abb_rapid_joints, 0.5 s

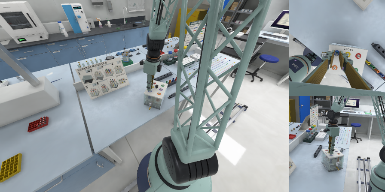R joints 22 18 134 5 27 120, 508 -179 198, 3 3 -100, 56 -83 0, 22. Torso joints 159. Base. Head -33 48. Camera 47 167 727, 57 -36 -74, -54 -84 0
MoveAbsJ [21.9,18.0,134.1,4.6,26.8,119.9], vmax, fine, tool0;
g_MoveTo 21.8;
Set_torso [158.6];
Set_base [0.0,0.0,0.0];
Set_head [-32.5,47.8];

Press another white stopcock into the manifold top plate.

MoveAbsJ [24.5,15.7,131.4,4.3,32.7,106.6], vmax, fine, tool0;
g_MoveTo 27.9;
Set_base [0.0,-0.1,0.0];
